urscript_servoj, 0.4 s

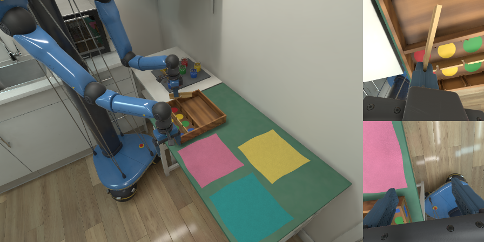R joints -7 35 60 0 -95 -143, 636 -151 162, 0 0 -100, -50 -87 0, 94. L joints 1 4 102 -1 -106 33, 455 221 137, 0 1 -100, 55 -84 -1, 4. Torso joints 774. Base. Camera 1019 -601 920, -39 58 -71, 87 49 -7
servoj([-0.1164, 0.6173, 1.0430, -0.0017, -1.6615, -2.5032]) # right
rq_move(0) # right
servoj([0.0088, 0.0640, 1.7856, -0.0098, -1.8518, 0.5703]) # left
rq_move(245) # left
set_torso([0.774])
set_base([0.000, 0.000, 0.0000])

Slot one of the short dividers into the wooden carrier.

servoj([-0.1160, 0.6166, 1.0444, -0.0010, -1.6621, -2.5035]) # right
servoj([-0.1674, 0.2056, 1.6040, -0.0003, -1.8068, 0.9539]) # left
rq_move(255) # left
set_base([0.000, 0.000, -0.0004])
